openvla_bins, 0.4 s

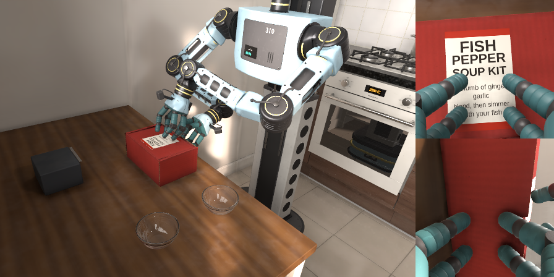R -94 6 1083, -72 58 -37, -23 -71 -67, 26, tips 18 -21 132, 19 21 131, -19 21 131, -19 -20 131. L -140 -21 1011, -42 89 19, -58 -42 70, 31, tips 19 24 131, 19 -23 131, -19 -25 131, -19 27 131. Base. Camera 588, 6 -88 -48

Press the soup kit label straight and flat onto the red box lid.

128 128 128 128 128 128 58 128 128 128 128 128 128 128 128 128 128 128 128 123 118 117 122 124 136 48 128 124 128 128 132 128 128 133 128 128 123 128 128 128 128
